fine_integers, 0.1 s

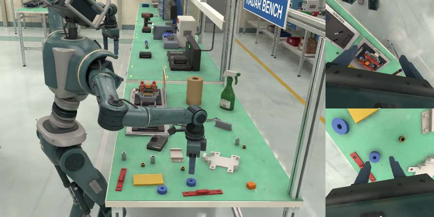R 239 -571 916, 0 0 -100, 64 77 0, 49. L 328 256 1162, 0 0 -100, 0 100 0, 110. Base. Camera -500 -1425 1619, 53 75 -39, 83 -56 3
23946,-57088,91556,-10715,-29502,-50,4897,32810,25638,116235,-7,-31413,26,11000,0,0,0

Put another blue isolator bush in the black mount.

23242,-58230,89456,-10738,-29501,-46,4897,32807,25630,116235,-7,-31413,21,11000,-2,1,0
